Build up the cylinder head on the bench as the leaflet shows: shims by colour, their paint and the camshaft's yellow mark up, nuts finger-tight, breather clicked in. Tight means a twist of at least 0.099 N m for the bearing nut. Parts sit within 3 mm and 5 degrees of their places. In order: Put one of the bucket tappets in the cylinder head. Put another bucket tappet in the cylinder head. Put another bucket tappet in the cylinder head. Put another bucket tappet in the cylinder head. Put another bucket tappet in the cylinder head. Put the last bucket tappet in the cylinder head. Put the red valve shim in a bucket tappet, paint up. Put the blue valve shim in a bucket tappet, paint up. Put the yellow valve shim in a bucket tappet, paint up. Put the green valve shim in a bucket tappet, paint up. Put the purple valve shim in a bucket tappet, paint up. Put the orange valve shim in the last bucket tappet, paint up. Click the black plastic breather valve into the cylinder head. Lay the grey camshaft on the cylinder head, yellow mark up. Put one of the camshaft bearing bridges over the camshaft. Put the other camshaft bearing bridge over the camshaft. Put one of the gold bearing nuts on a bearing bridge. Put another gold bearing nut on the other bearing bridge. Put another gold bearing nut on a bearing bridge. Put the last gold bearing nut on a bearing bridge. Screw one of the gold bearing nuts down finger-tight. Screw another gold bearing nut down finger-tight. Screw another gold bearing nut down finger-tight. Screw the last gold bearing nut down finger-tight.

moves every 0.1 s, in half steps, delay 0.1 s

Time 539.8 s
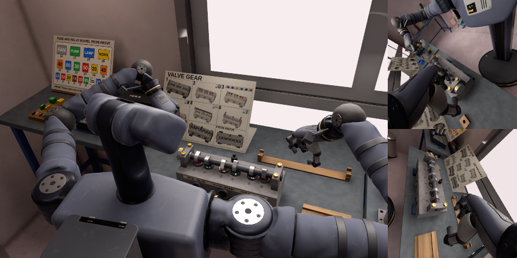C535 R568659432499600499453500588028t516517607i516576608m506543574r490540566l478539560e598635339 L464658481500600500429500571029t516483606i516423608m507456574r490460566l478461559e383631466

hold
hold
hold
hold
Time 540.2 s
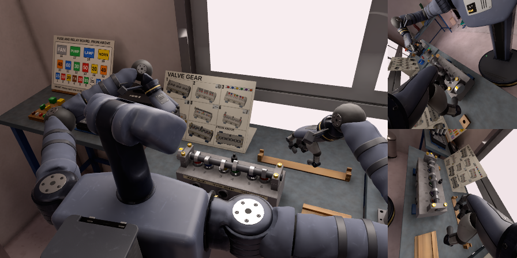C535 R568659432499600499453500588028t516517607i516576608m506543574r490540566l478539560e598635339 L464658481500600500429500571029t516483606i516423608m507456574r490460566l478461559e383631466

done
